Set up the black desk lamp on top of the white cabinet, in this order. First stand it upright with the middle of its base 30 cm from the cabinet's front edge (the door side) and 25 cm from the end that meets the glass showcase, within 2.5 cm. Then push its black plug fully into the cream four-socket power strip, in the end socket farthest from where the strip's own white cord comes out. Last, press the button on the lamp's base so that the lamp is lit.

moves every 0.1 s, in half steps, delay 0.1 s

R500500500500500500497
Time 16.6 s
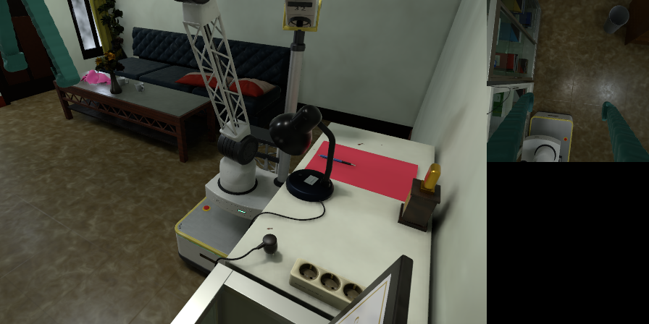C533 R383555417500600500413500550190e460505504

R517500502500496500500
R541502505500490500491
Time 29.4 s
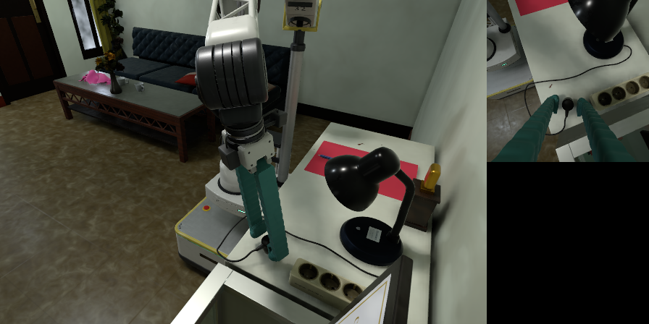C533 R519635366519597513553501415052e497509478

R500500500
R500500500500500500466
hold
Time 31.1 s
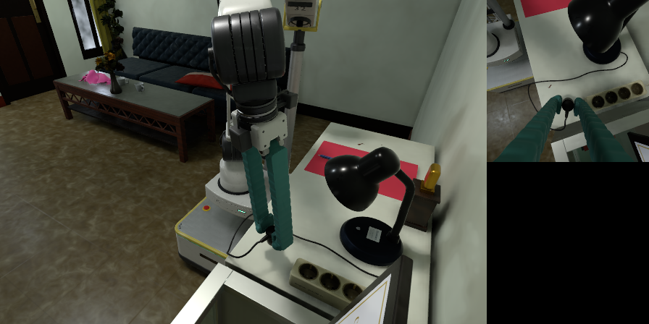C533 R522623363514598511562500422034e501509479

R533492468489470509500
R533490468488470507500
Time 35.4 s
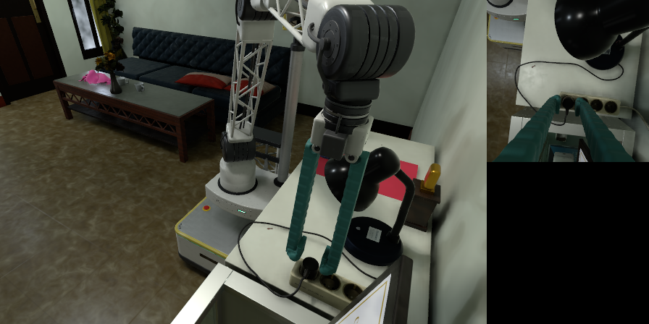C533 R539625347500600500587500451033e512513473

hold
hold
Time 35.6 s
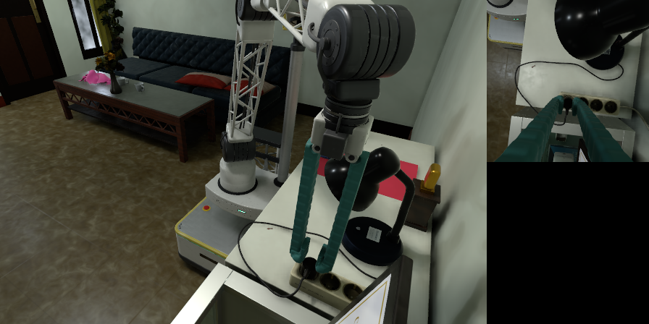C533 R539625347500600500587500451019e512513473

hold
hold
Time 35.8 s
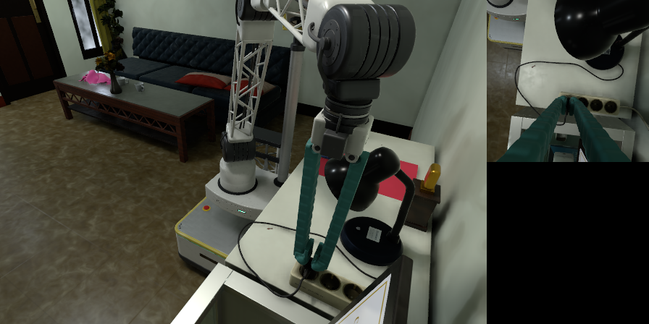C533 R539625347500600500587500451000e513513473

hold
hold
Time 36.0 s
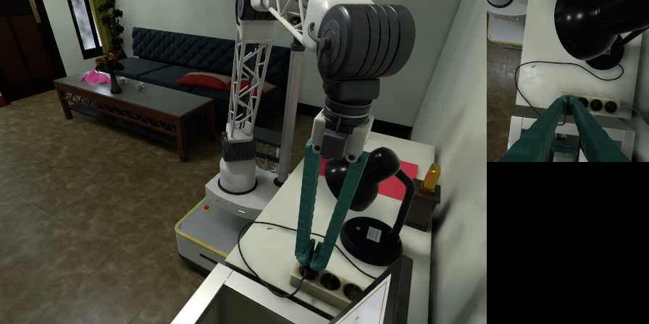C533 R539625347500600500587500451000e513513473

R500506500
R500516500
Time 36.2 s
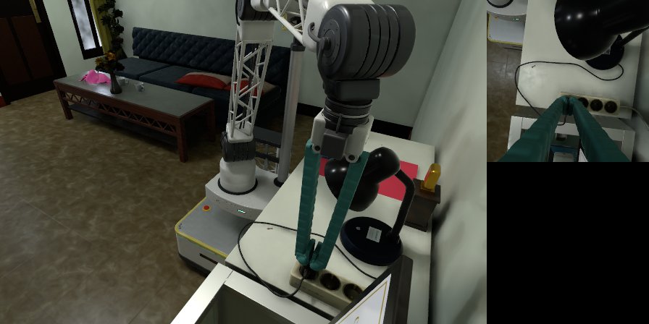C533 R539625347500600500587500451000e513513473

R500524500
R498528501
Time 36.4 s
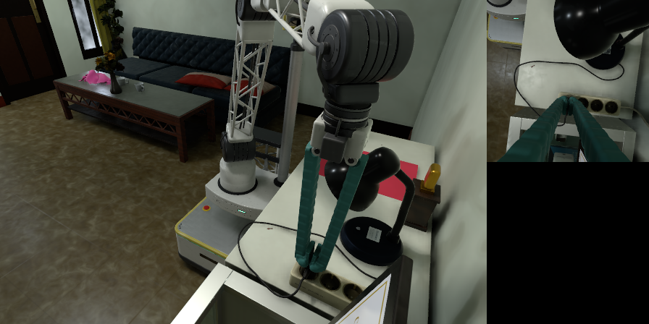C533 R539626347500600500587500451000e513513472

R498532501
R500538500
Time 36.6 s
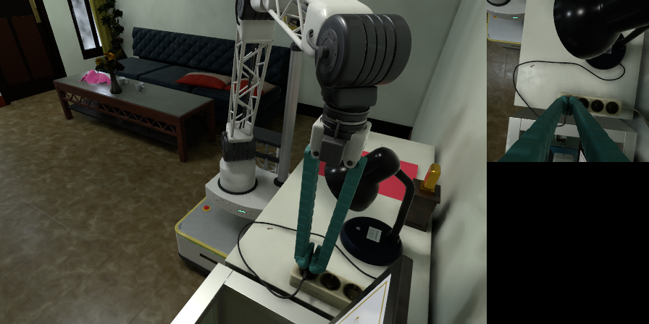C533 R539628347500600499587500451000e512512473

R499540498
R500534500
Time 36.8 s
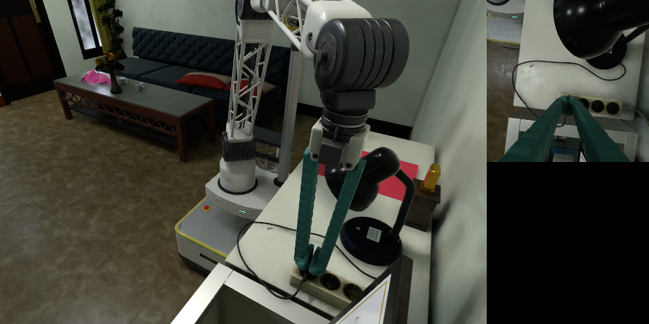C533 R539629347500600499587500451000e512513473

hold
hold
R500508500
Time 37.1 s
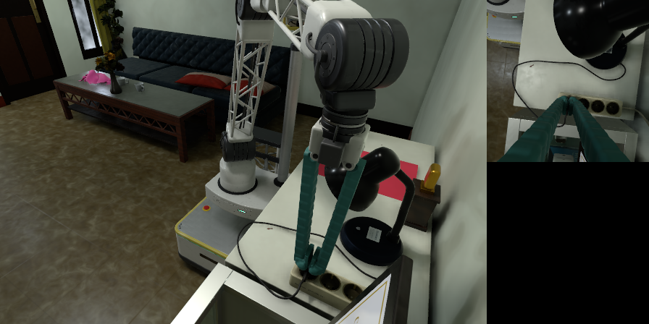C533 R539629347500600499587500451000e513513473

R501486502503502497500
R506472511505510491500
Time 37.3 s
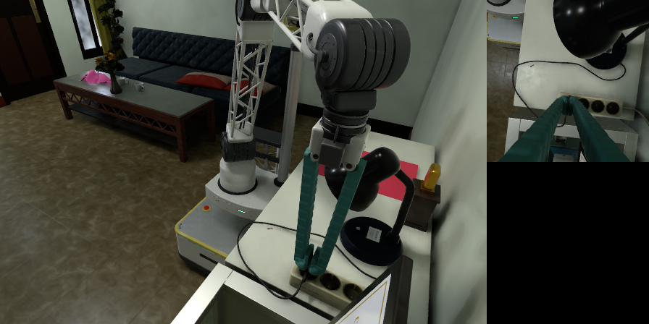C533 R540628347500600500587500450000e512513472

R511470522506520482500
R514486527506526479500
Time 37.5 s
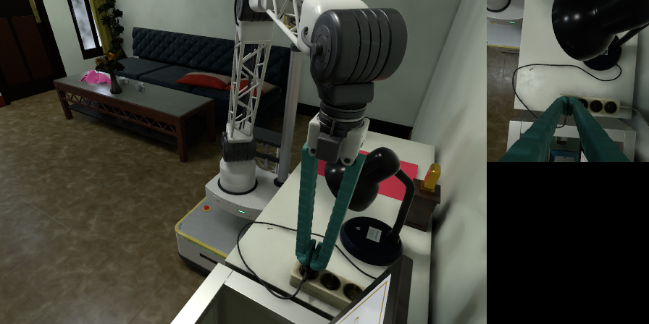C533 R541624349506600502583496444000e510512473

R517498530508526478500
R518502529509526477500
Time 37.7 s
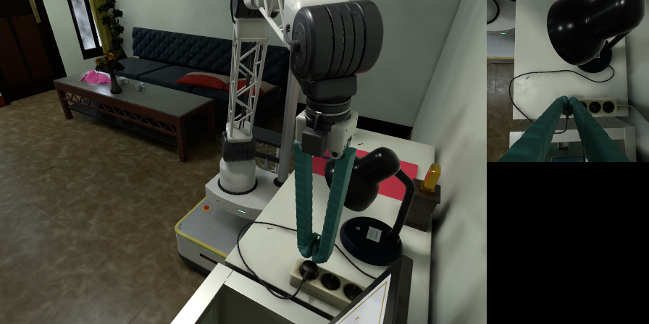C533 R542624351512599503578492438000e509512474

R517500527509526477500
R516500526509526477500
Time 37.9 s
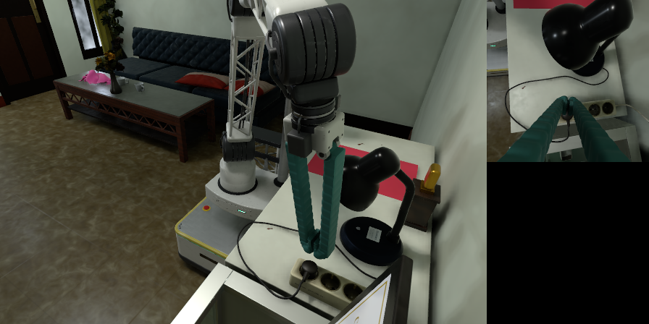C533 R545624355523597505568487428000e505510477

R516502529509528477500
R516502529509528477500
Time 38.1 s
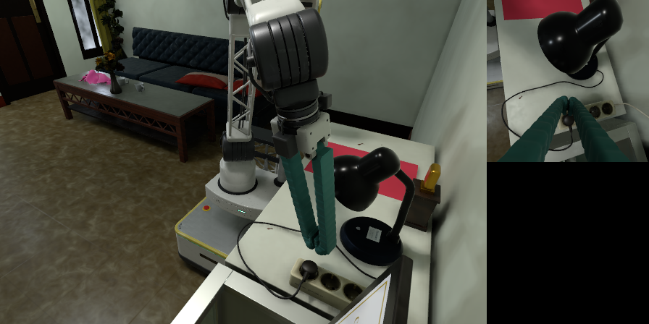C533 R546624357530595505562485423000e504510478

R516500529509526477500
R516502529509526477500
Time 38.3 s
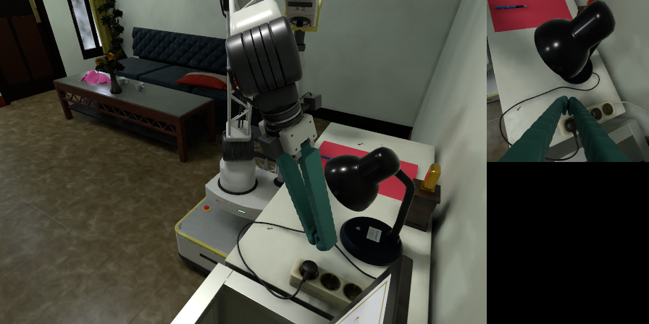C533 R548625361540591505550483415000e500508483

R514502527508526478500
R516500526508526478500
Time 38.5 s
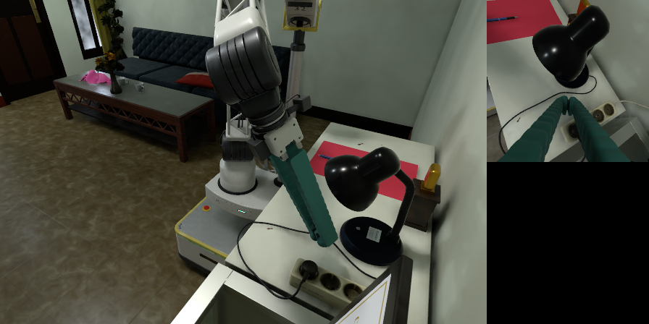C533 R549625363547588504542482411000e498507485

R516500526508526478500
R517504527511526478500
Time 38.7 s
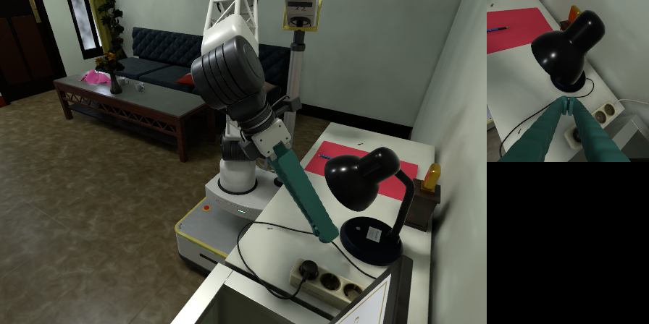C533 R551625366554584501531481407000e496505489

R517502530509526480500
R516502529508526478500
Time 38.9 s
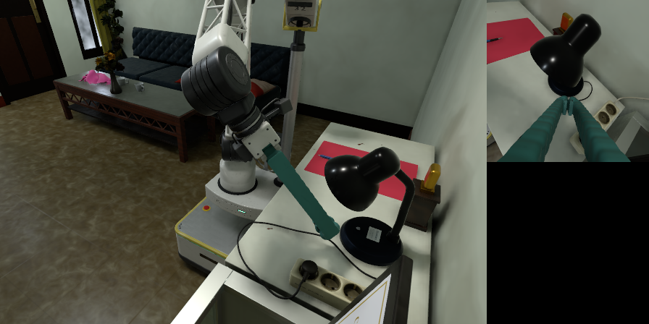C533 R554626370562578497517483403000e494504495

R514500527508528478500
R516502526509526480500
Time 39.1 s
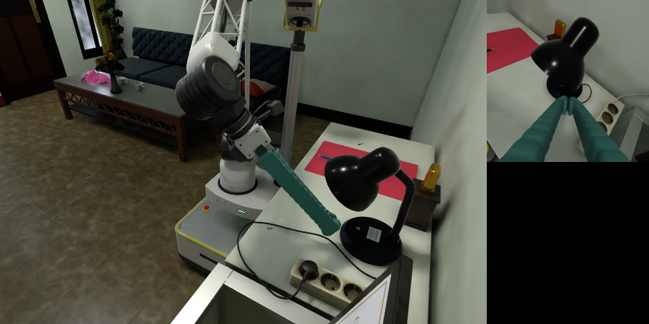C533 R555626373568573492505485401000e493502500

R516500529509526480500
R516500529509526480500
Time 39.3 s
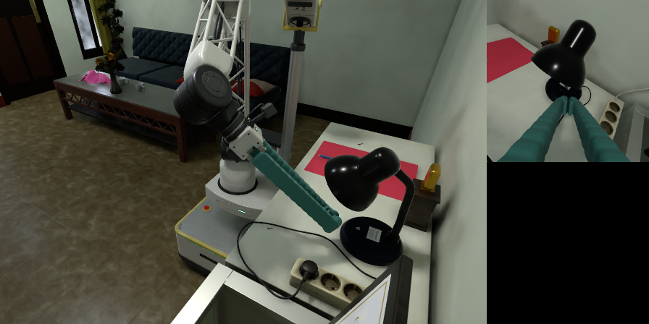C533 R557626376573567488494488401000e492501505

R516502529509526480500
R516502526509524480500
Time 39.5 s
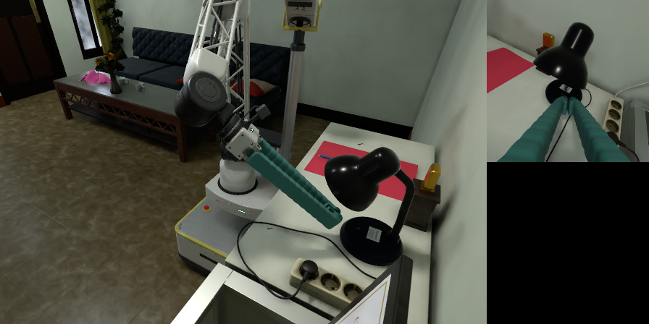C533 R558626378576563483486491401000e492500508

R515502524508524481500
R510502518506518485500
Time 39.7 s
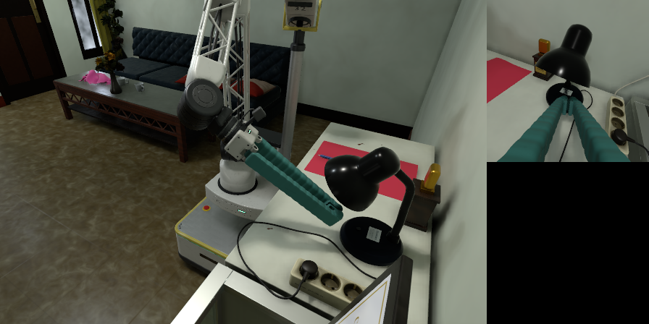C533 R560626381579557478476496403000e492499512

R506500513505512491500
R502502506
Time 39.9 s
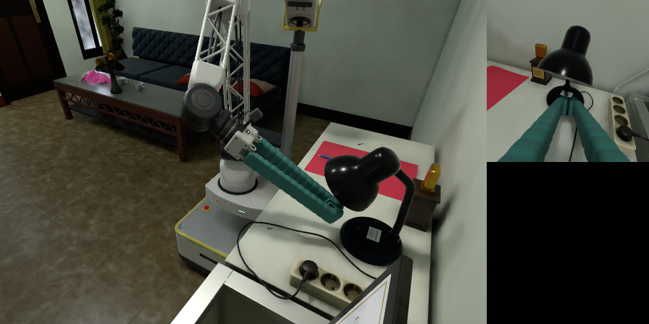C533 R561626383581553473469500405000e492499517

hold
hold
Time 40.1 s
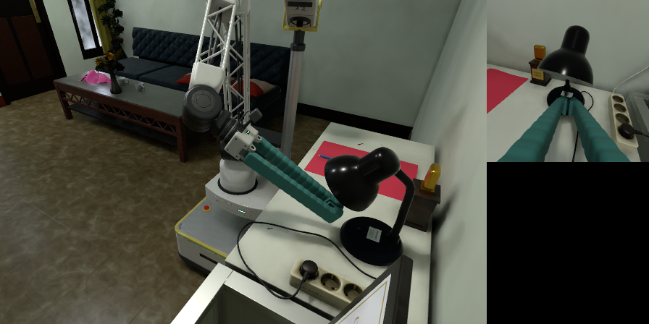C533 R561626383581553473468500405000e492499517

hold
R521502493
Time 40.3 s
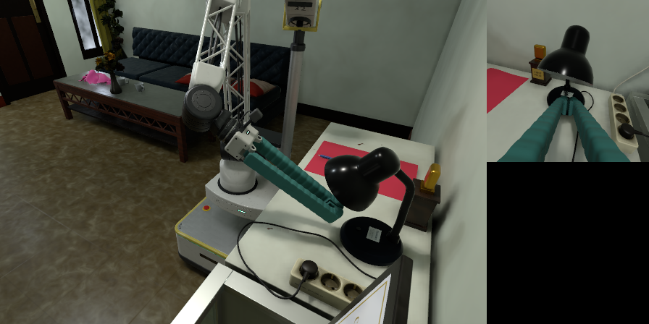C533 R561626383580553473469500405000e492499517

R540506485
R550508482
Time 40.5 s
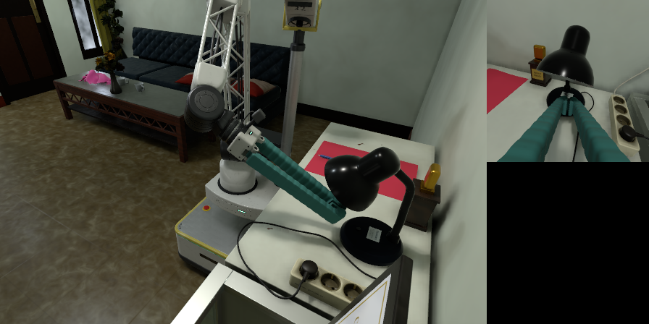C533 R566627382580553474469500405000e493499515

R552508481
R552510481
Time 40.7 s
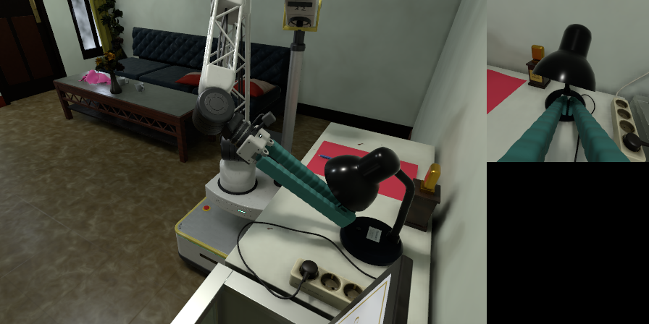C533 R571628380580554474469500405000e494499513

R549512483
R534514491
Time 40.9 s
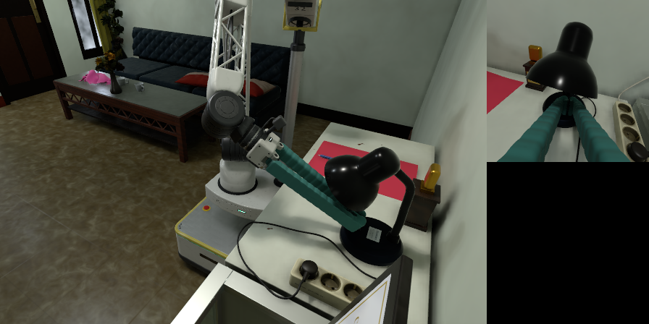C533 R576629378580554474469500405000e495499512

R516518494
R504520499
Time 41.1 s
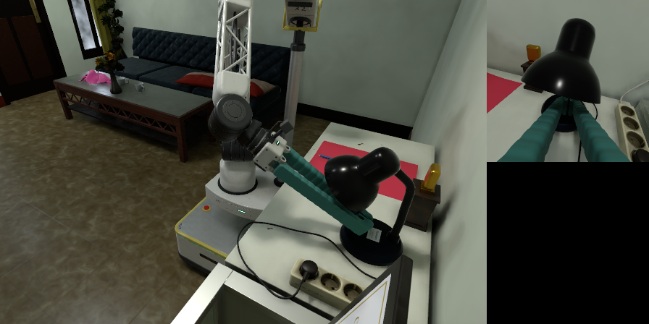C533 R579631377580554474469500405000e496500509

R500520500
hold
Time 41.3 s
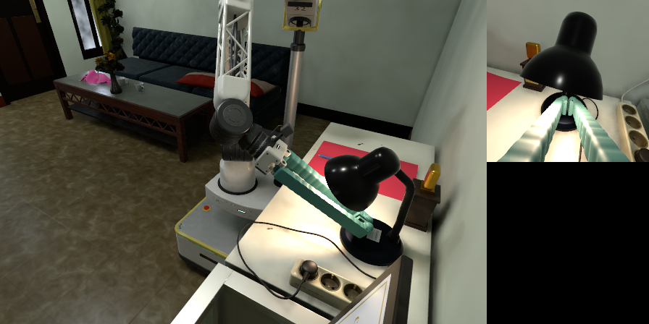C533 R579633377581553473469500405000e496500508

hold
R491488502
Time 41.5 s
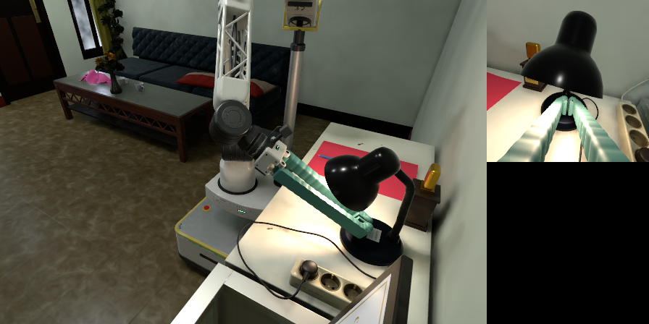C533 R579633377581553473469500405000e496500508

R479470507
R451464517
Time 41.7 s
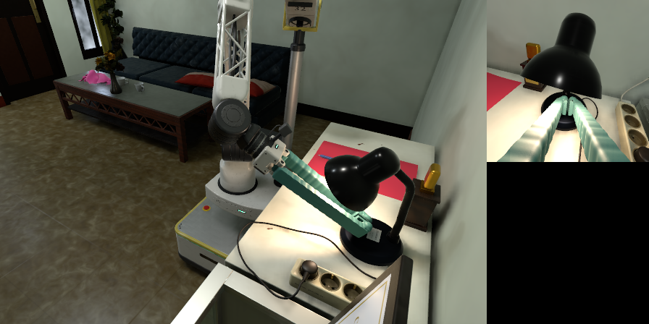C533 R577630378581553474469500405000e496500511

R425476525500500500510
R410478532
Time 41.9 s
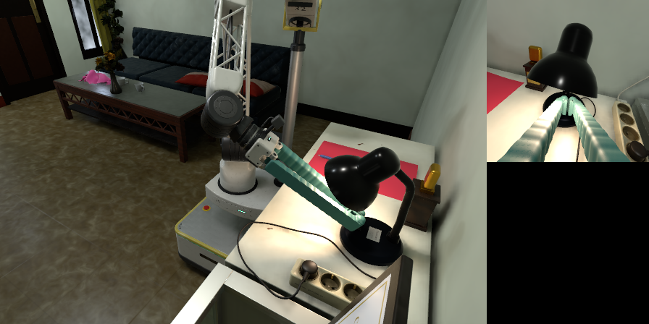C533 R569627380581553473468500405000e494499515

R409480531500500500525
R421480526
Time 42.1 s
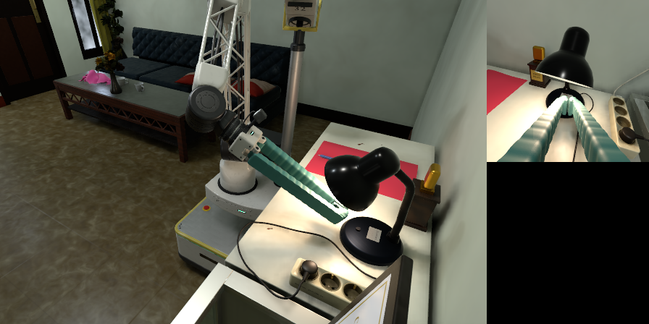C533 R561625383581552473468500405000e493499517

R434482523501498502538
R443482519
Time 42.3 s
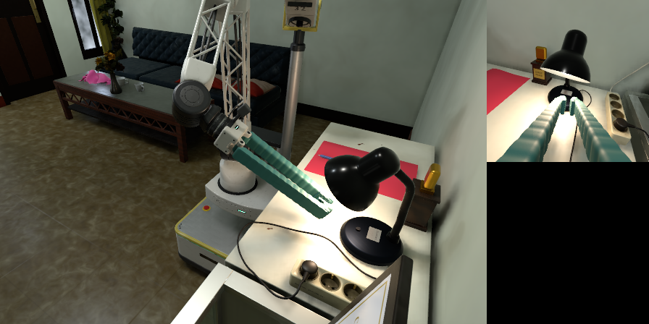C533 R553623386581552472468500405014e491498520

R449484516503498503532
R456486516
